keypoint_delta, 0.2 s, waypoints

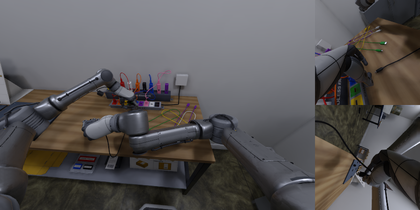R -277 385 307, -66 32 68, -71 3 -70, 3, tips 16 37 134, 17 63 136, 7 48 68, -11 46 60. L -169 496 506, 0 100 -1, -100 0 9, 14, tips 16 -29 122, 18 -72 123, 7 -47 80, -11 -44 71. Base. Head 4 42. Camera 557, 0 68 74, 100 0 0

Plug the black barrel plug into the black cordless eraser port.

R500500500497500497503500503t504536483i507463481m500500501r500500500 L501503500495500502504500501t500501500i500500500m500500500r500500500 B500500500 E500500
